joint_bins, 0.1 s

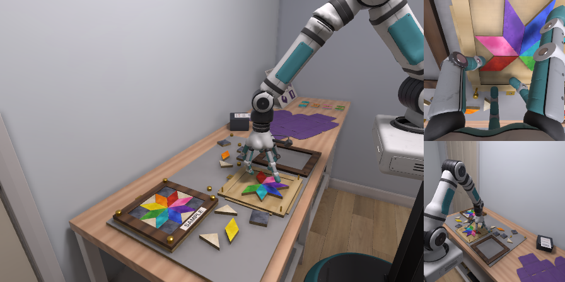R joints -18 31 114 1 35 -13, 517 155 63, 0 0 -100, 86 52 0, 63, tips 0 -40 147, 109 -35 132, 24 33 147, -22 31 146, -112 -36 130. Torso joints 693. Base. Camera 296 937 520, 43 -81 -40, -89 -46 -3

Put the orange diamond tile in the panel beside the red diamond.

135 132 117 128 135 123 116 128 128 128 128 128 128 128 127 128 128 128 128 127 128 127 128 128 128 128
